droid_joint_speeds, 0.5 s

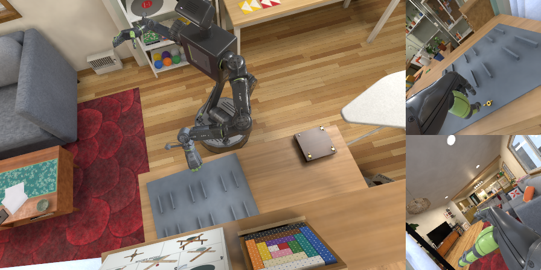R joints -24 27 72 143 86 -49 58, 316 -400 1210, 79 61 -8, 60 -73 32, 96, tips 15 -12 123, 21 106 124, 4 106 125, -13 107 122, -28 104 102. L joints 82 50 -91 94 49 -94 107, 544 337 943, 1 0 -100, -49 -87 -1, 10, tips 15 -29 124, 15 -64 125, 6 -44 74, -10 -40 66, -21 -39 59. Torso joints 443. Base. Camera 663 762 2226, -20 -37 -91, -68 72 -14

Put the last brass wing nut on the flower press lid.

[0.00, 0.00, 0.00, -0.01, 0.01, 0.00, -0.02, 0.00, 0.000, 0.000, 0.000, 0.000, 0.000, 0.000, 0.000, 0.000, 0.000, 0.000, 0.000, 0.000, 0.000, 0.000, 0.000, 0.00, -0.01, 0.00, 0.00, 0.00, -0.01, 0.01, 0.90, 0.000, 0.000, 0.000, 0.000, 0.000, 0.000, 0.000, 0.000, 0.000, 0.000, 0.000, 0.000, 0.000, 0.000, 0.000, 0.000, 0.000, 0.002, 0.005]
